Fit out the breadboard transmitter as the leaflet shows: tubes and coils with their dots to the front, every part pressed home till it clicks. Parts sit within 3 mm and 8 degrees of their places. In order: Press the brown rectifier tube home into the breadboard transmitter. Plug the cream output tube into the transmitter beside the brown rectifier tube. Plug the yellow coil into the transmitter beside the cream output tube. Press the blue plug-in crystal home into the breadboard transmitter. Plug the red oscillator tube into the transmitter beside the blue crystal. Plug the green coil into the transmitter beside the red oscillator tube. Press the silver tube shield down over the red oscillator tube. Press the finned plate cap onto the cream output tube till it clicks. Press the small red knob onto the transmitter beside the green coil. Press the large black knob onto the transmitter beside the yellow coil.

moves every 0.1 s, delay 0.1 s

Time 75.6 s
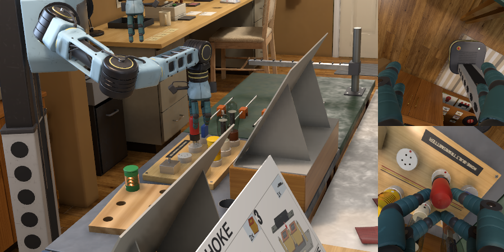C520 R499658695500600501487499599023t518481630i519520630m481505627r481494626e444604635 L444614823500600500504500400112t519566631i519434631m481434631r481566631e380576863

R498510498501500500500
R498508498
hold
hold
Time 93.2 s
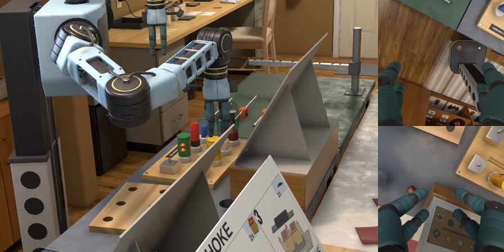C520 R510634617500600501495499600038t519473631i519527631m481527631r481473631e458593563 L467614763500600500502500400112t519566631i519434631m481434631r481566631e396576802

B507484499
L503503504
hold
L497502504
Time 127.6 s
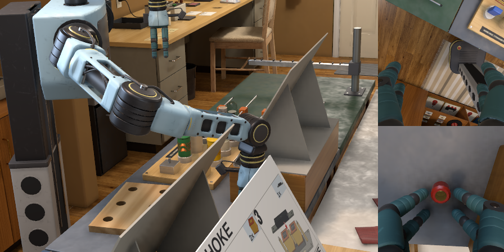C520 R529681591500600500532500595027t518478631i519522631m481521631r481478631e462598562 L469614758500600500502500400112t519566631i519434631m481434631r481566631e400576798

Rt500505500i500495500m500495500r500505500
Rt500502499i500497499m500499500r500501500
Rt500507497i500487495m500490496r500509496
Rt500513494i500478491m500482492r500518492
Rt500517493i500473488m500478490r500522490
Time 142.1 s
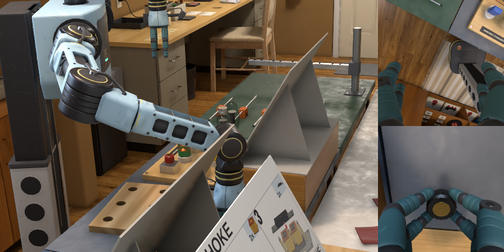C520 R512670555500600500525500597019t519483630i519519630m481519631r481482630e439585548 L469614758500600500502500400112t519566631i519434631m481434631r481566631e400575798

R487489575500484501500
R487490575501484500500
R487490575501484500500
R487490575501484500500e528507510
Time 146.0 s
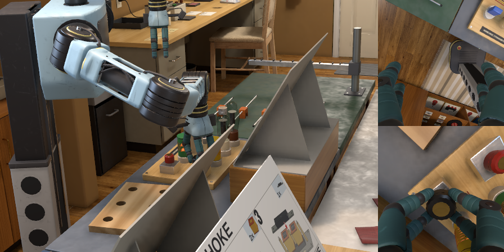C520 R498668649501600501455500589018t519483630i519518630m481518630r481483630e476600578 L469614758500600500502500400112t519566631i519434631m481434631r481566631e400576798

R499508501i501472486m501471485r501529485
R499509502i501472486m501471485r501529485
R498510502i501472486m501471485r501529485
R498513501
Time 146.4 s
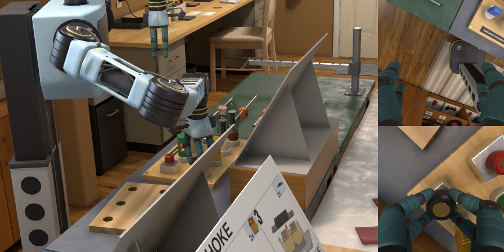C520 R498669649501600501455500589017t519484630i519517630m481518630r481483630e476601578 L469614758500600500502500400112t519566631i519434631m481434631r481566631e400576798

R499515501
R498515501t500519491m500472486
hold
hold
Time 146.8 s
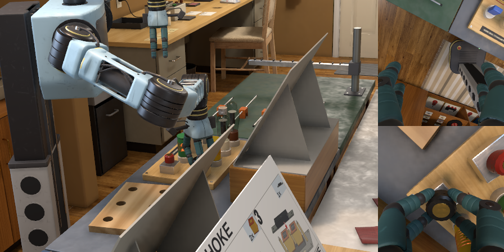C520 R498670649502600501455500589016t519484629i519517629m481517630r481483630e476601578 L469614758500600500502500400112t519566631i519434631m481434631r481566631e401576798

hold
R498508501
R498503501
R498500501
R498498501
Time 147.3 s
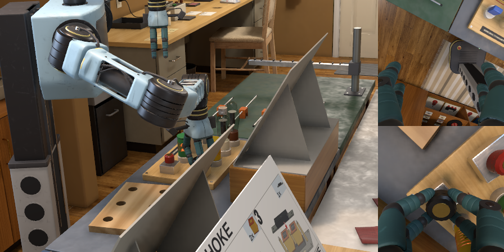C520 R498670649501600501455500589017t519484629i519517629m481517630r481483630e476601578 L469614758500600500502500400112t519566631i519434631m481434631r481566631e401576799

R498497501
hold
hold
hold
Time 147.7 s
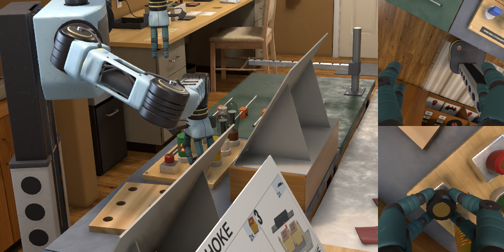C520 R498670649501600501455499589017t519484629i519517630m481518630r481483630e476601578 L469614758500600500502500400112t519566631i519434631m481434631r481566631e400576798

R498500501t500509497i500485494m500485494r500515494
R498501501t500501500i500500499m500499500r500501500
R498502501t500498500i500502500m500502500r500498500
R498501501t500496500i500504500m500504500r500496500
R498495501t500491500i500508500m500508500r500491500
R497486502t499489501i500510501m500510500r500489500
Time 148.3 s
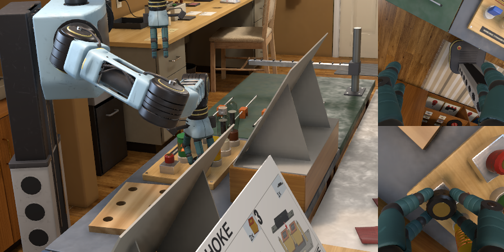C520 R498670649501600501455500589024t520481630i519521630m481521630r481480630e476601578 L469614758500600500502500400112t519566631i519434631m481434631r481566631e400576798

R494473503m500510500r500490500
R490463505t499496501i500504501m500505501r500496501e502482494
R481455510m500501500
R473449513
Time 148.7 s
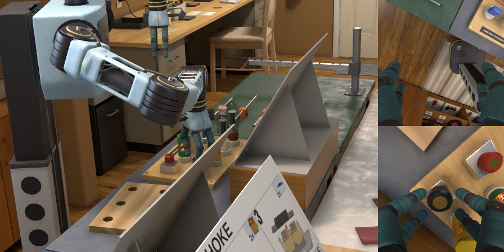C520 R496661649501600501455500589042t519471631i519529631m481531631r481470631e477597577 L469614758500600500502500400112t519566631i519434631m481434631r481566631e400576798

R465447517499500501500m500498500
R462448518
R463454518
R466460516
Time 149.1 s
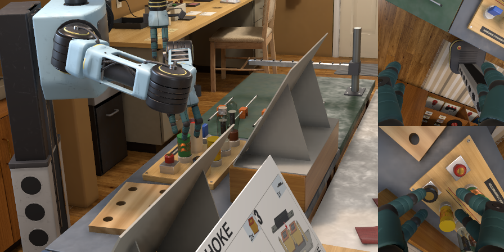C520 R486644654501600501455500590042t519471631i519529631m481529631r481471631e481591581 L469614758500600500502500400112t519566631i519434631m481434631r481566631e400576798

R473470513499499501500
R480479509
R488488506
hold
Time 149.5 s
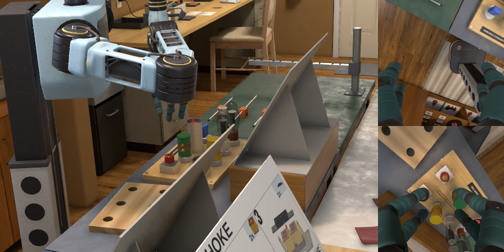C520 R478634657501600500455500589042t519471631i519529631m481529631r481471631e483588585 L469614758500600500502500400112t519566631i519434631m481434631r481566631e401576798

hold
hold
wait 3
R498501504
hold
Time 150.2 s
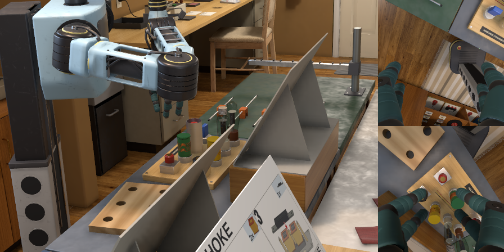C520 R477633657500600500455500589042t519471631i519529631m481529631r481471631e484588586 L469614758500600500502500400112t519566631i519434631m481434631r481566631e401576798

hold
hold
hold
hold
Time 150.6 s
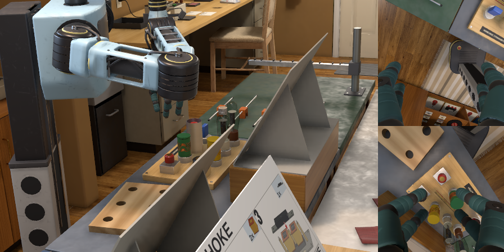C520 R477633658500600500455500589042t519471631i519529631m481529631r481471631e484588586 L469614758500600500502500400112t519566631i519434631m481434631r481566631e401576798

hold
hold
hold
hold
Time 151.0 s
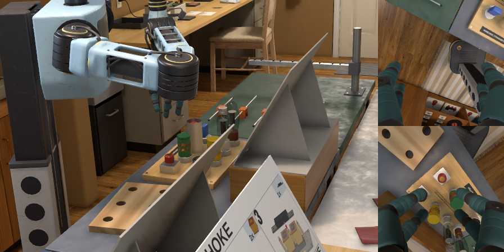C520 R477633658500600500455500589042t519471631i519529631m481529631r481471631e484588586 L469614758500600500502500400112t519566631i519434631m481434631r481566631e401576798

hold
hold
hold
hold
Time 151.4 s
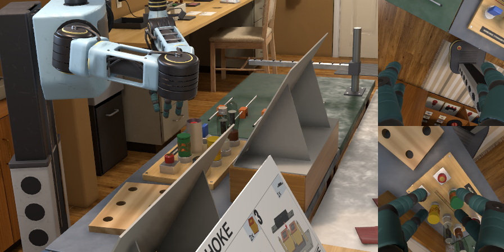C520 R477633658500600500455500589042t519471631i519529631m481529631r481471631e484588586 L469614758500600500502500400112t519566631i519434631m481434631r481566631e401576798

done
